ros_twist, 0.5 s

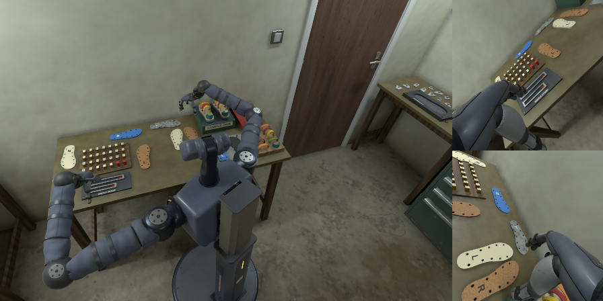R 631 -340 183, 1 0 -100, 96 27 1, 85, tips 15 -3 124, 23 96 126, 6 96 125, -10 40 66, -21 39 59. L 460 331 168, 0 0 -100, -82 57 0, 96, tips 15 12 123, 21 -106 124, 4 -106 125, -13 -107 122, -28 -104 102. Base. Camera -445 425 1143, 50 -51 -70, -69 -72 4

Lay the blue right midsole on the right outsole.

right_twist: {linear: {x: 0.000, y: 0.001, z: 0.000}, angular: {x: 0.00, y: 0.00, z: 0.01}}
right_gripper: {position: 0.085}
right_thumb: {thumb_x: 0.000, thumb_y: 0.000, thumb_z: 0.000}
right_index: {index_x: 0.000, index_y: 0.000, index_z: 0.000}
right_middle: {middle_x: 0.000, middle_y: 0.000, middle_z: 0.000}
right_ring: {ring_x: 0.000, ring_y: 0.000, ring_z: 0.000}
right_little: {little_x: 0.000, little_y: 0.000, little_z: 0.000}
left_twist: {linear: {x: -0.001, y: 0.000, z: 0.000}, angular: {x: 0.00, y: 0.00, z: 0.00}}
left_gripper: {position: 0.096}
left_thumb: {thumb_x: 0.000, thumb_y: 0.000, thumb_z: 0.000}
left_index: {index_x: 0.000, index_y: 0.000, index_z: 0.000}
left_middle: {middle_x: 0.000, middle_y: 0.000, middle_z: 0.000}
left_ring: {ring_x: 0.000, ring_y: 0.000, ring_z: 0.000}
left_little: {little_x: 0.000, little_y: 0.000, little_z: 0.000}
cmd_vel: {linear: {x: 0.139, y: 0.016}, angular: {z: 0.501}}
